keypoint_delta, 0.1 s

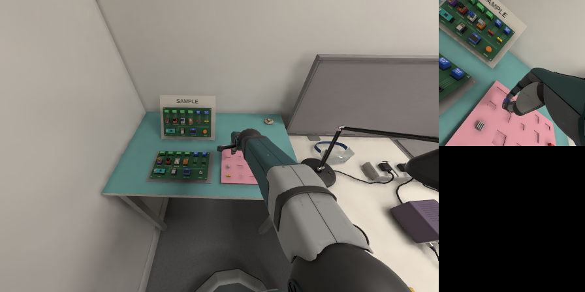R 60 537 436, -10 99 6, 4 -5 100, 1, tips 15 35 125, 16 57 126, 7 45 64. Base. Head 83 49. Camera 605, 0 76 65, 100 0 0

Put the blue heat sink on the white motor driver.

R499500500501500504500500495t500507498i501492498m500499500 B482500500 E501500
